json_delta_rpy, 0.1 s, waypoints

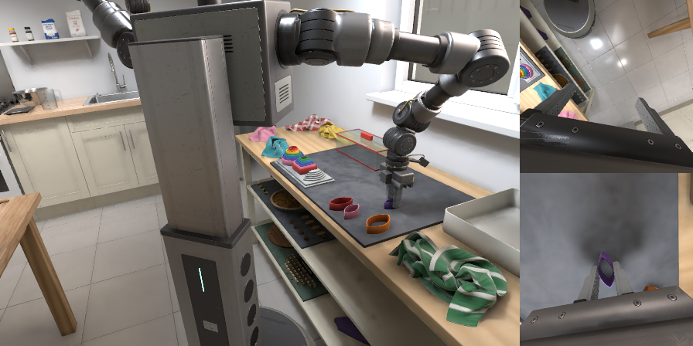R 294 -448 34, 0 1 -100, -79 -61 -1, 25. L 380 507 499, 0 0 -100, 0 100 0, 110. Base. Camera -730 -452 589, 83 38 -40, 39 -92 -8

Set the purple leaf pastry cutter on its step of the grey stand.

{"right": {"position": {"x": 0.3, "y": 0.6, "z": 3.4}, "rotation": {"roll": 0.0, "pitch": -0.1, "yaw": 0.0}, "grip": 0.17}, "left": {"position": {"x": -0.7, "y": 0.1, "z": 0.1}}, "base": {"forward": 0.5, "left": 0.0, "turn_left": 0.1}}
